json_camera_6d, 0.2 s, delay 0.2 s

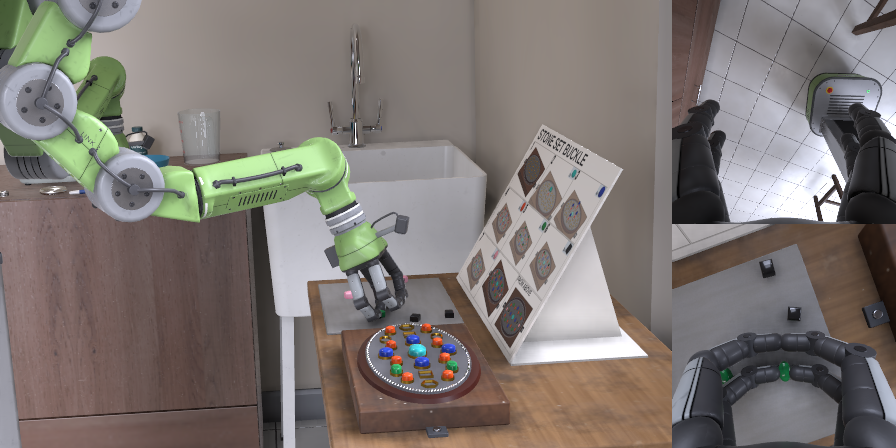R 87 139 1716, 44 89 10, -26 23 -94, 0, tips 18 -8 127, 18 4 126, -18 12 129, -18 -12 129. L -440 -34 2214, 4 97 23, 48 18 -86, 126, tips 18 74 147, 18 -74 147, -18 -74 147, -18 74 147. Base. Camera 541, -4 -97 -23
{"right": {"position": [0.087, 0.139, 1.716], "rotation": [0.862, -0.386, -0.328, -0.255, 0.227, -0.940], "gripper": 0.000, "thumb": [0.018, -0.008, 0.127], "index": [0.018, 0.004, 0.126], "middle": [-0.018, 0.012, 0.129], "ring": [-0.018, -0.012, 0.129]}, "left": {"position": [-0.440, -0.034, 2.214], "rotation": [0.875, -0.142, 0.463, 0.483, 0.182, -0.857], "gripper": 0.126, "thumb": [0.018, 0.074, 0.147], "index": [0.018, -0.074, 0.147], "middle": [-0.018, -0.074, 0.147], "ring": [-0.018, 0.074, 0.147]}, "base": [0.000, 0.000, 0.000]}

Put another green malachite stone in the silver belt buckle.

{"right": {"position": [0.090, 0.131, 1.714], "rotation": [0.856, -0.385, -0.344, -0.272, 0.230, -0.934], "gripper": 0.006, "thumb": [0.018, -0.012, 0.131], "index": [0.018, 0.011, 0.131], "middle": [-0.018, 0.011, 0.131], "ring": [-0.018, -0.011, 0.131]}, "left": {"position": [-0.440, -0.034, 2.214], "rotation": [0.875, -0.142, 0.463, 0.483, 0.184, -0.856], "gripper": 0.126, "thumb": [0.018, 0.074, 0.147], "index": [0.018, -0.074, 0.147], "middle": [-0.018, -0.074, 0.147], "ring": [-0.018, 0.074, 0.147]}, "base": [0.000, 0.000, 0.000]}
